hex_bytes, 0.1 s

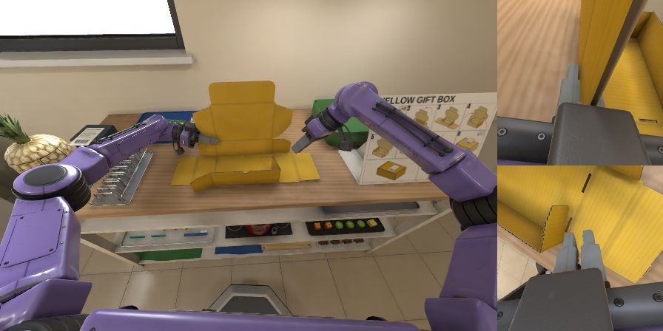R 168 380 424, -46 88 12, 74 30 61, 9. L -131 419 515, 96 27 0, 0 0 -100, 6. Base. Head 2 48. Camera 500, 0 74 67, 100 0 0

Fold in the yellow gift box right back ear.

82787080F8248648DBFFF800800800800800800FFF800800800800800
